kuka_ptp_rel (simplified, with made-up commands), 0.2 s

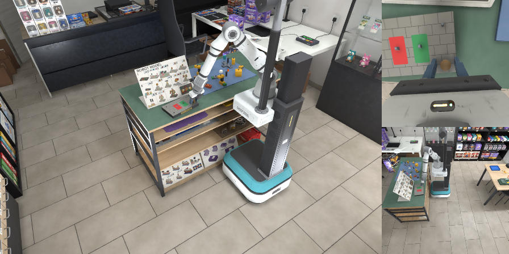R joints -63 37 119 -59 21 111, 347 419 41, 38 5 -93, 14 -99 0, 43. Torso joints 500. Base. Camera -994 1189 1120, 66 -36 -65, -51 -86 -4

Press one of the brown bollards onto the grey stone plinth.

PTP_REL {A1 2.42, A2 0.39, A3 -3.12, A4 23.11, A5 1.15, A6 -24.70}
